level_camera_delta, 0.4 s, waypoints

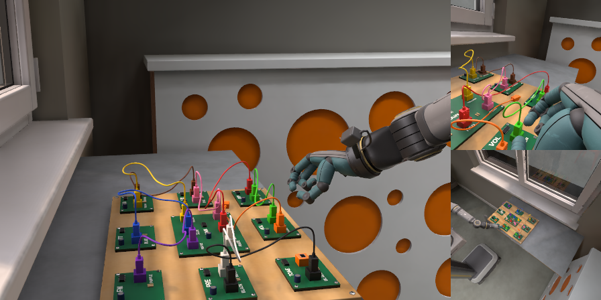R 110 250 776, -64 76 -5, -28 -16 95, 8, tips 15 25 90, 15 54 92, 5 37 62. Base. Camera 1133, 0 22 98, 100 1 0

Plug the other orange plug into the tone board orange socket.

R497439503518479484499t500501500i500500500m500500500 B500500500
